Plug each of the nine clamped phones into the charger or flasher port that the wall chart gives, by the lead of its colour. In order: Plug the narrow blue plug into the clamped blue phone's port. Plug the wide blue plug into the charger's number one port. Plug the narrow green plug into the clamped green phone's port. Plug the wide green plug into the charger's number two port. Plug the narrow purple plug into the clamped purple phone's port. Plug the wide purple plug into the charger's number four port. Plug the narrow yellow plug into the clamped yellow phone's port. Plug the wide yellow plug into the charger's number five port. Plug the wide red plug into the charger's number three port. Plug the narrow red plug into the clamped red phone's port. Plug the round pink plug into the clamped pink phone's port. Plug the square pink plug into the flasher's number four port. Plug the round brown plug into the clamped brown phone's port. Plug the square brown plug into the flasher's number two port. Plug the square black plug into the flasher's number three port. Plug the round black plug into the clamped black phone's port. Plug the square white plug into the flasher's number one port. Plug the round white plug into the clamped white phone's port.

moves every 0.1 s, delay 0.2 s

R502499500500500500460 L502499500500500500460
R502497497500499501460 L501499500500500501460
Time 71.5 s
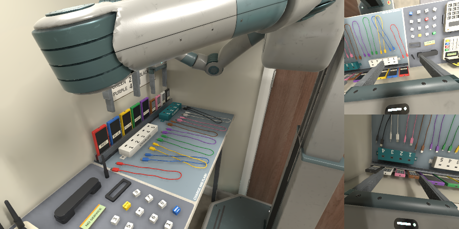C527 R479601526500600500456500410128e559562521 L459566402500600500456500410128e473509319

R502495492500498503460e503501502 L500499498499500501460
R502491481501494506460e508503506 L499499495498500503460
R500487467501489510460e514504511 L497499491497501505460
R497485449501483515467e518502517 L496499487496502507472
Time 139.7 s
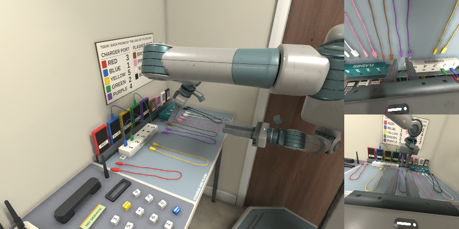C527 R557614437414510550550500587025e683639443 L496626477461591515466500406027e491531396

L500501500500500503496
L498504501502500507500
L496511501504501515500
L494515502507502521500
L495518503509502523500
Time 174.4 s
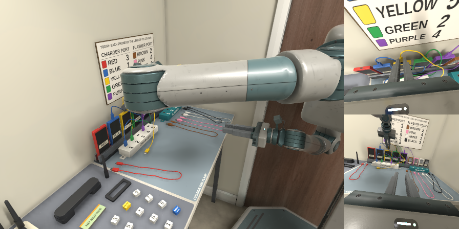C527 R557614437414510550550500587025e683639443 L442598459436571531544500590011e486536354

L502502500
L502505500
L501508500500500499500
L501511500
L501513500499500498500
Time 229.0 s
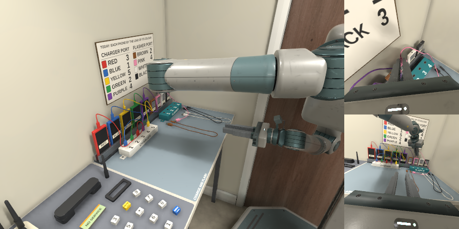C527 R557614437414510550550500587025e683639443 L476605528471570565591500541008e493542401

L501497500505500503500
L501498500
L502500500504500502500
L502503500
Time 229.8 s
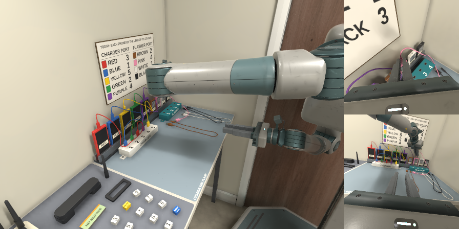C527 R557614437414510550550500587025e683639443 L476605529469566569591500541008e493545399

hold
L502502499499500499500
L502504499
L502507499
L502510499499500498500
L502512499
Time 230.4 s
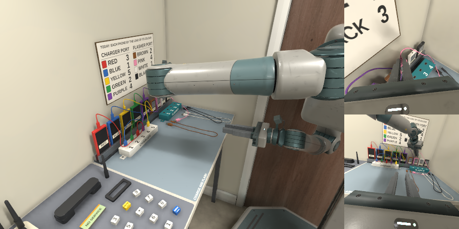C527 R557614437414510550550500587025e683639443 L476606529470566569591500541008e493546399

L502512499498500498500
L502512499498500498500
L502511500497500497500
L502511500497500499500
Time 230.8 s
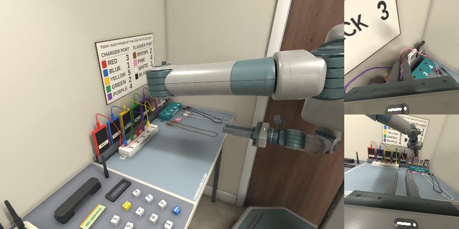C527 R557614437414510550550500587025e683639443 L476607529470566569591499541008e493547399

L502507500498500501500
L503505499e501498504
L502503499499500501500
hold
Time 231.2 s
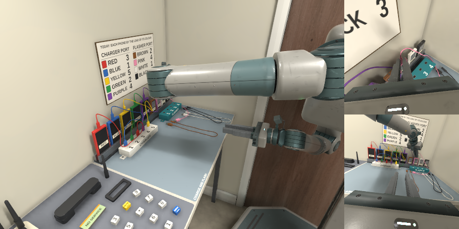C527 R557614437414510550550500587025e683639443 L476608529470567568591499541008e493547399

hold
hold
L502500499
L502497499499500500500
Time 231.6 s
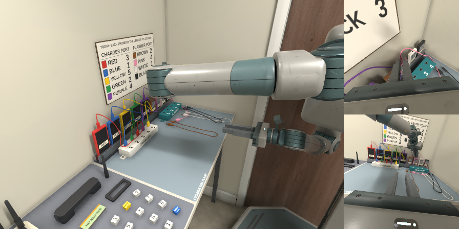C527 R557614437414510550550500587025e683639443 L476608529469566569591500541008e493547399

hold
hold
hold
L502497499500500500519
hold
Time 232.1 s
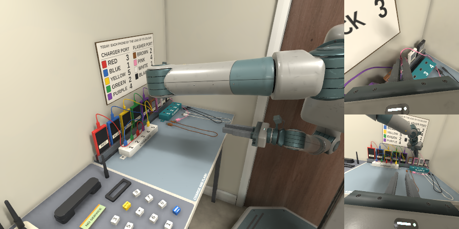C527 R557614437414510550550500587025e683639443 L476608529470567568591500541008e493546399

hold
L502498500
L502498500
L503496497
L505493493499501500500
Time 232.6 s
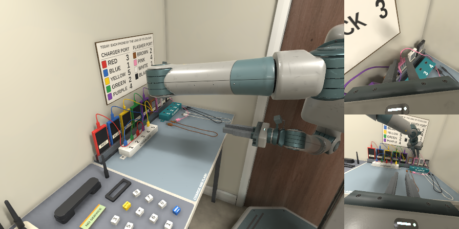C527 R557614437414510550550500587025e683639443 L476608528470567568591500541027e493546399

L510487484497504499500
L515483476493508498500
L521482469487515496500
L525485467480522495500
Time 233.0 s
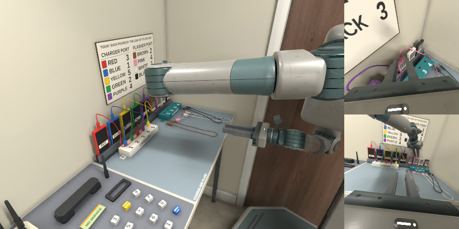C527 R557614437414510550550500587025e683639443 L478606526471568568592500539027e492545397

L527491471475528495500
L527497476471532496500
L527502481469534497500
L527504484468535500500
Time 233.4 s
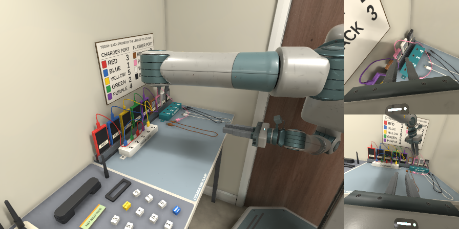C527 R557614437414510550550500587025e683639443 L484602516489582557598502517027e490534393

L527504485468535503500
L526504486469535506500
L525505486470534509500
L525505487471534512500
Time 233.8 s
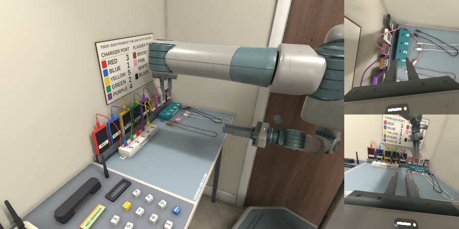C527 R557614437414510550550500587025e683639443 L492604511504596527598501479027e495529406

L524506487472534516500
L524509488473534518500
L523519488476533520500
L521530490479530520500
